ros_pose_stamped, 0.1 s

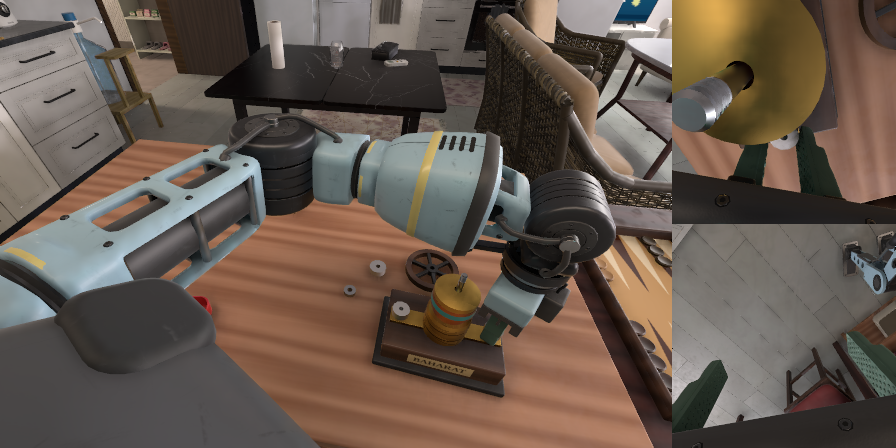R 14 -527 1052, 0 0 -100, 0 100 0, 110. L 517 33 879, 1 0 -100, 100 -5 1, 25. Base. Head 40 42. Camera 187 53 1293, 57 47 -67, 64 -77 0
right_pose: {position: {x: 0.0141, y: -0.5267, z: 1.0521}, orientation: {x: 0.000, y: -1.000, z: 0.001, w: 0.001}}
right_gripper: {position: 0.1100}
left_pose: {position: {x: 0.5168, y: 0.0331, z: 0.8787}, orientation: {x: 0.725, y: 0.689, z: 0.001, w: 0.003}}
left_gripper: {position: 0.0247}
base: {forward: 0.0000, left: 0.0000, turn_left: 0.000}
head: {pan: 0.692, tilt: 0.734}

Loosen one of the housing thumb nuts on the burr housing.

right_pose: {position: {x: 0.0139, y: -0.5267, z: 1.0522}, orientation: {x: 0.000, y: -1.000, z: 0.001, w: 0.000}}
left_pose: {position: {x: 0.5167, y: 0.0332, z: 0.8807}, orientation: {x: 0.709, y: 0.705, z: 0.002, w: 0.003}}
left_gripper: {position: 0.0000}
head: {pan: 0.690, tilt: 0.734}
